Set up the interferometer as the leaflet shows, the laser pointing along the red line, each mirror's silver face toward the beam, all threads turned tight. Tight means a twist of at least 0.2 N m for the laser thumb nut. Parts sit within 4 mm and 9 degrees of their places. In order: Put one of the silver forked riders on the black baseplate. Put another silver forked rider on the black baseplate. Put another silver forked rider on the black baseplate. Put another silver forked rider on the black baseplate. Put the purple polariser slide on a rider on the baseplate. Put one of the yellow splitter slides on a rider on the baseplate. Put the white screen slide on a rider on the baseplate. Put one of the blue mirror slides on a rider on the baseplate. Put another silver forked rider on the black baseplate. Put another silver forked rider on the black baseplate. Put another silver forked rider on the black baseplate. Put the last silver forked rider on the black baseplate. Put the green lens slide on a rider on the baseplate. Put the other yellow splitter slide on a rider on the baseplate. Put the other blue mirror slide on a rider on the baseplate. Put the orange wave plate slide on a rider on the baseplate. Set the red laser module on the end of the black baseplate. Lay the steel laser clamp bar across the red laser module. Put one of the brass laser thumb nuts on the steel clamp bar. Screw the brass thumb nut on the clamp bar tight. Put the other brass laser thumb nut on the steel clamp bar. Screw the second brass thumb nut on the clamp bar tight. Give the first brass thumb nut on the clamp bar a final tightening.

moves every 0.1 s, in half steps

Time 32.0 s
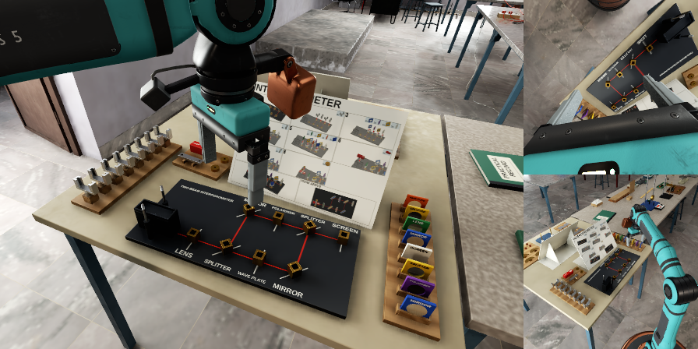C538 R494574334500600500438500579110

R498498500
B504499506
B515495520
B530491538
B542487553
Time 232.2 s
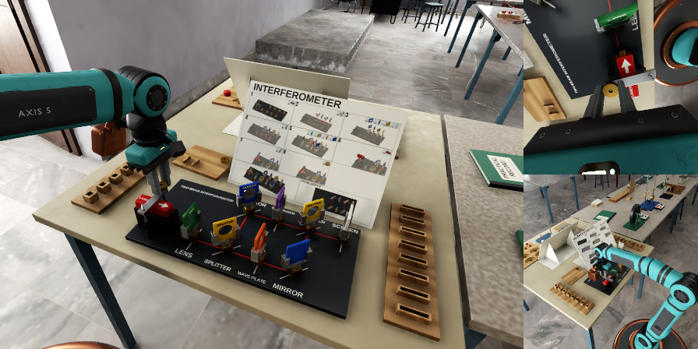C538 R448621383500600500451500413025

R498502498502648500500
R498502498502648500500
R498502498500646500500
R498502498500646500500
R498502498500646500500
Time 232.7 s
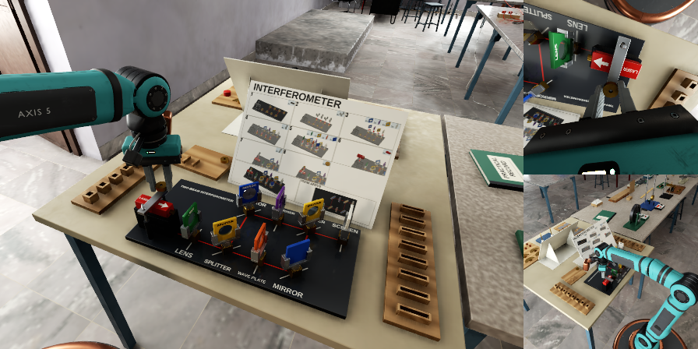C538 R448621383500600500400500498025

R498500498500648500500
R498500498500646500500
R498500498500646500500
R498500498500646500500
R498500498500648500500
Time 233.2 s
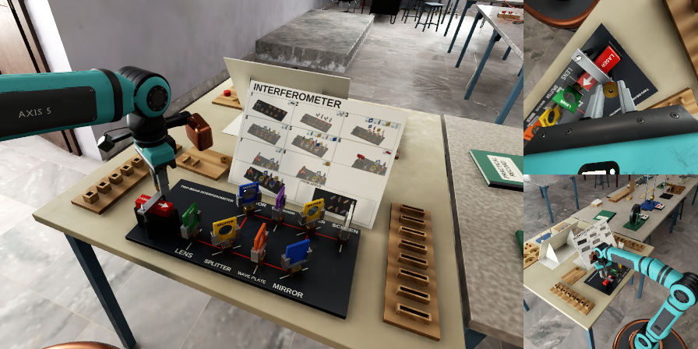C538 R448621383500600500447500585025

R498500498500648500500
R498500498500646500500
R498500498500646500500
R498500498500646500500
R498500498500646500500
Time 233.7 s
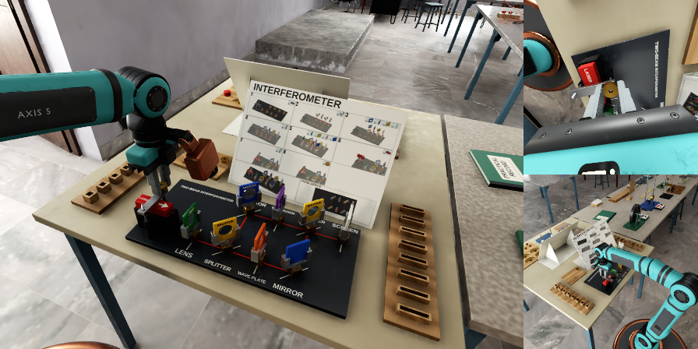C538 R448621383500600500546500589025

R498500498500646500500
R498500498500646502500
R498500498500646502500
R498500498500646502500
R498498498500638502500
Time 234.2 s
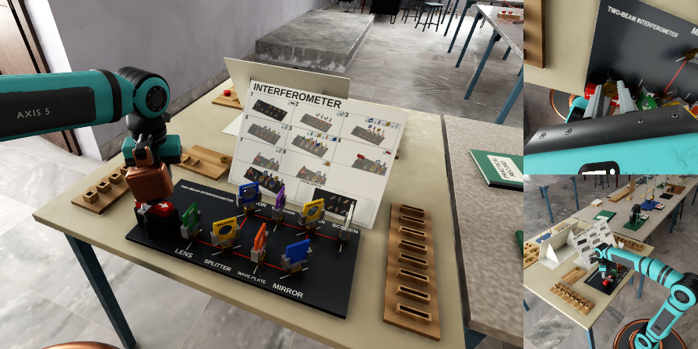C538 R448622383501600500600499505024

R498498498500600502500
hold
hold
hold
hold
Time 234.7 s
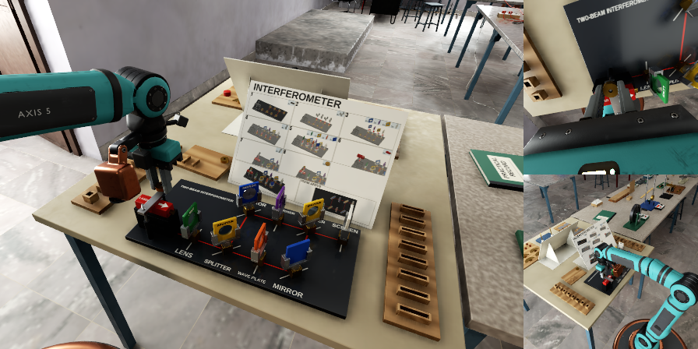C538 R448622383500600500593500463024

hold
R498498498502486500511
R498498498502464500500
R498498498500426500500
R498498500500392500500
R500498500500368500500
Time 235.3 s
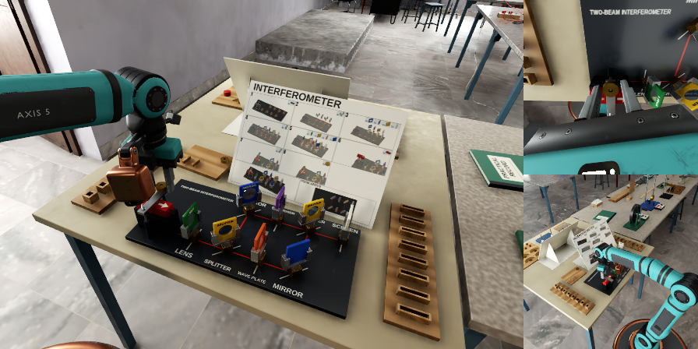C538 R448622383500600500600500495035

R498498500500358500500
R498498498500356498500
R498498498500354498500
R498498498500354498500
R500496500500354498500
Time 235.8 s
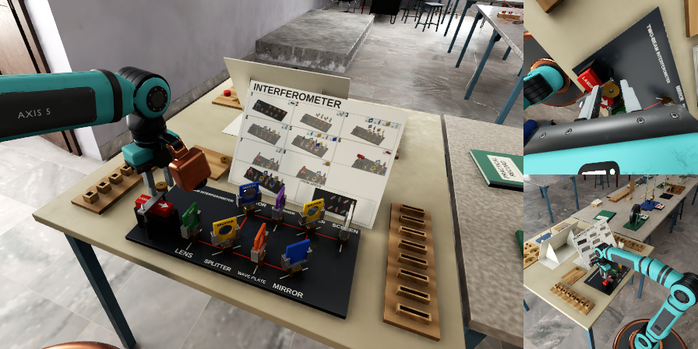C538 R448622383500600500557500582035

R500496500500356498500
R498496498500356500500
R498498498500356500500
R498498498500354500500
R498498498502354500500
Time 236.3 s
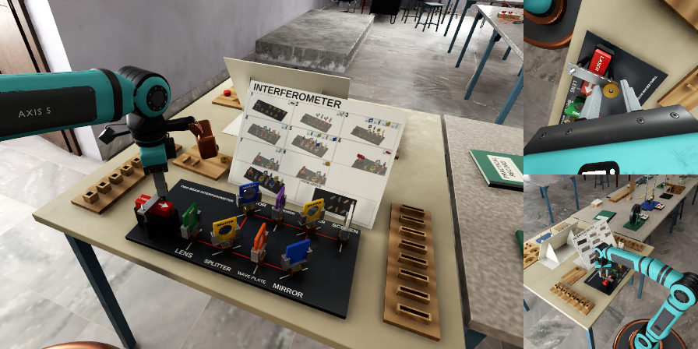C538 R448621383500600499459501591035

R498498498502354500500
R498498498502354500500
R500498498500356498500
R500496500500356498500
R500496500500356500500
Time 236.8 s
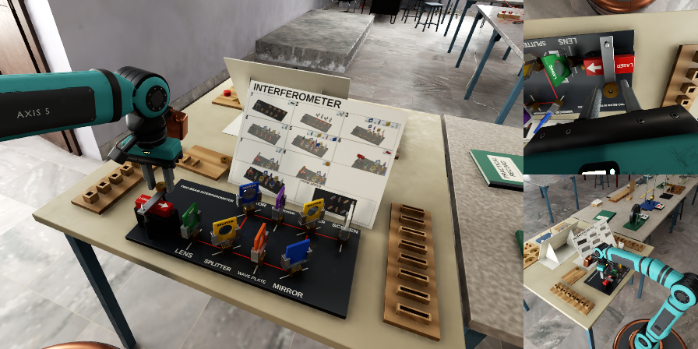C538 R448621383500600500401500511035

R498496500500354500500
R498498498500354500500
R498498498500354500500
R500498498500354500500
R500498500498356500500
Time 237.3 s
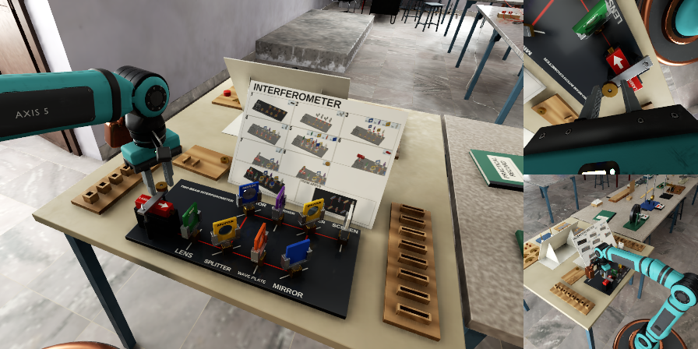C538 R448621383500600500440500420035

R500498498498356500500
R498498498498356500500
R498498498500354500500
R498498500500354500500
R500496500500362500500
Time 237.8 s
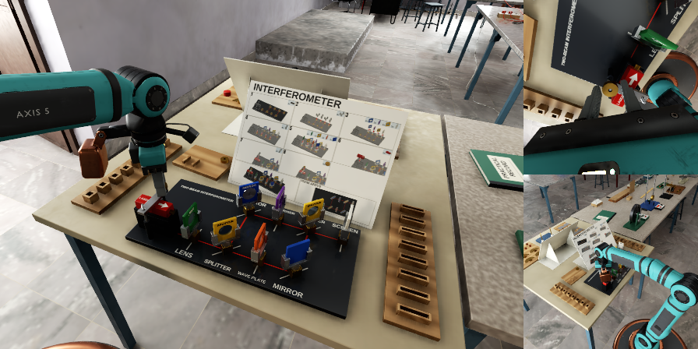C538 R448621383500600500538500408035

R500496500500400500500
hold
R498498498
hold
hold
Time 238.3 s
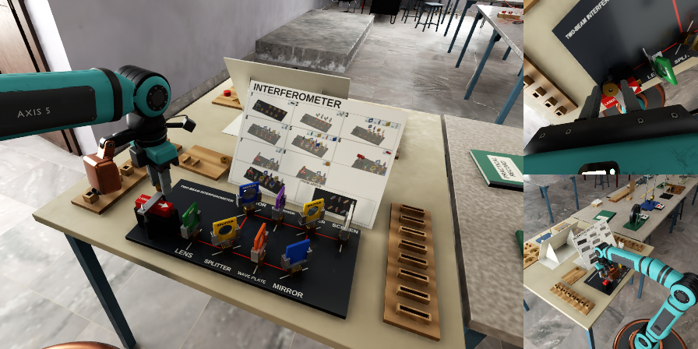C538 R448621383499600500574501432035

hold
R498498498500516498465
R498498498500536500500
R498498498500574500500
R498498498500608500500
R498498498500632500500
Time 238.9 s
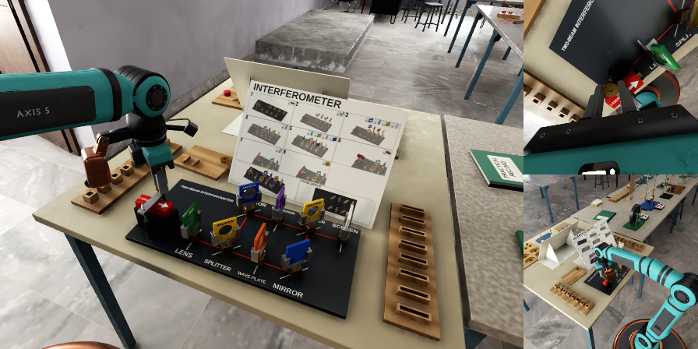C538 R448621383500600500548500412026

R498498498500642500500
R498498498500646502500
R498498498500646502500
R498498498502646500500
R498498498502646500500
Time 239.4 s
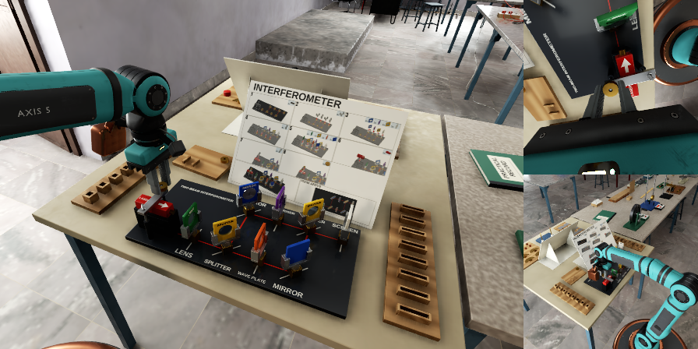C538 R448621383500600500450500413026

R498498498500646500500
R498498498502646500500
R499498496502646500500
R499498496502646500500
R499498496500646500500
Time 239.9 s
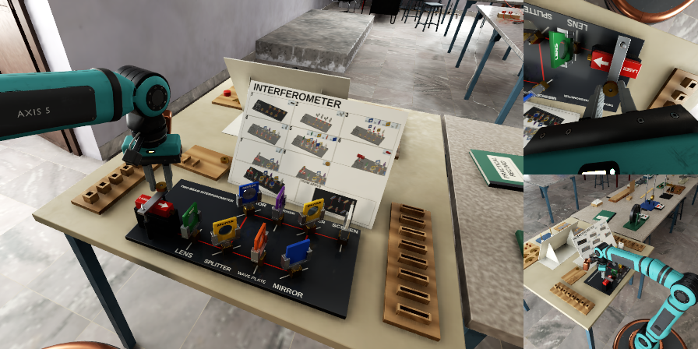C538 R448621383500600500400500498026

R499498496500646502500
R499498496500646502500
R498498498500648502500
R496498497500648500500
R496498497500646500500
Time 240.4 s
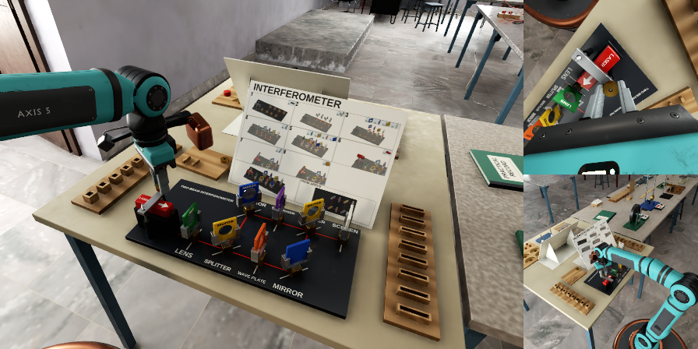C538 R449621383500600500448500585026

R496498497500646500500
R496498497500646502500
R496498497500646502500
R496498497502646502500
R498498498502646502500
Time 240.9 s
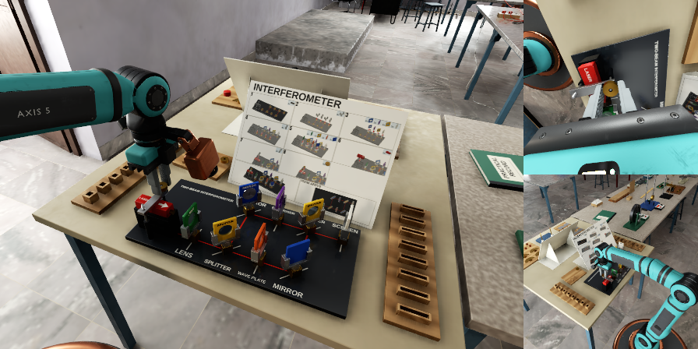C538 R449621383500600500546500589026

R498498498500646502500
R498498498500646502500
R498498498500646502500
R498498498500646502500
R498498498500638502500
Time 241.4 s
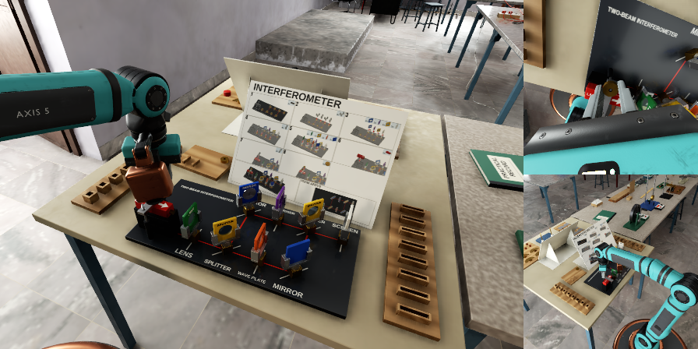C538 R448621383500600500600499505026

R498498498500600502500
hold
hold
hold
hold
hold
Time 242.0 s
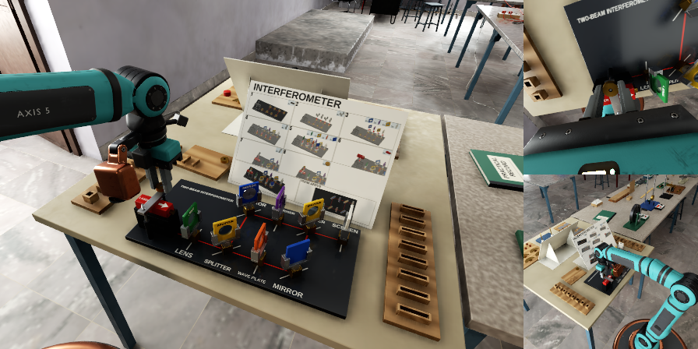C538 R448621383500600500593500463026

R498498498500486500510
R498498498500464500509
R498498500500426500500
R498498500500392500500
R498498500500368500500
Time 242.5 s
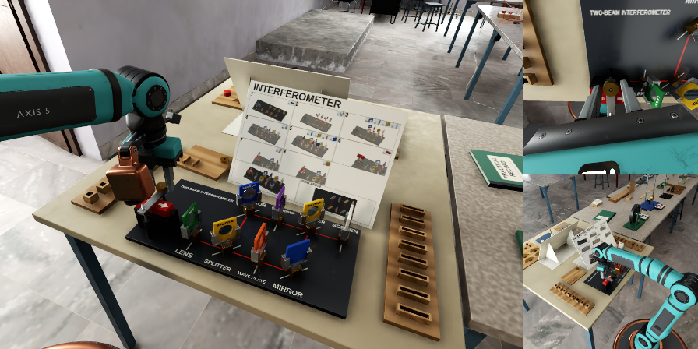C538 R448621383500600500600500495035

R498498498500358500500
R498498498500356500500
R500498498500354500500
R500498498500354498500
R500498498500354498500
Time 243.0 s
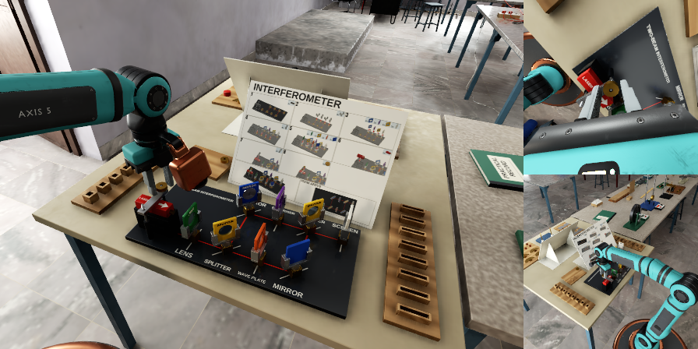C538 R448621383500600500557501582035

R498498498500356498500
R498498500500356500500
R498498500500354500500
R498498500502354500500
R498498498502354500500
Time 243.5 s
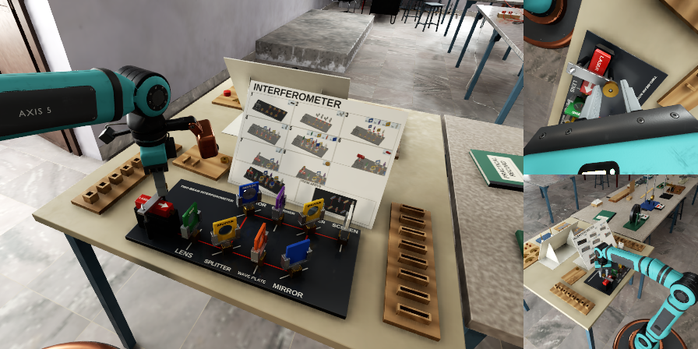C538 R448621383500600499458501591035

R498498498502356500500
R500498498500356498500
R500498498500356498500
R498498498500354500500
R498498498500354500500
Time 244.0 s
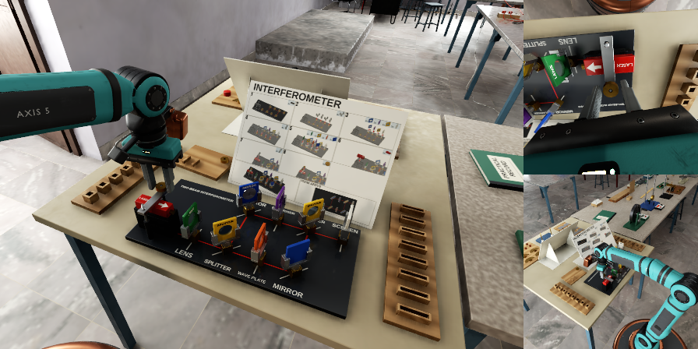C538 R448621383500600500401500511035

R498498498500354500500
R500498500500354500500
R500498500500354500500
R500498500500356500500
R498498498500356500500
